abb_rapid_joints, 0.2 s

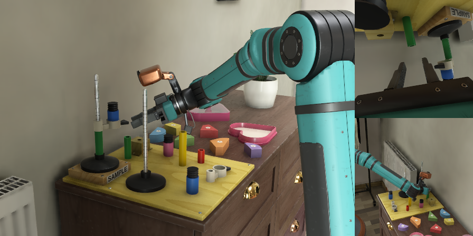R joints 21 11 104 74 68 -110, 812 -70 114, 52 76 -39, -82 57 0, 38. Camera -212 608 493, 74 -61 -29, -63 -78 1
MoveAbsJ [20.7,11.3,104.4,74.2,68.4,-110.1], vmax, fine, tool0;
g_MoveTo 38.0;

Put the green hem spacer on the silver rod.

MoveAbsJ [20.8,12.2,105.4,75.9,69.2,-112.5], vmax, fine, tool0;
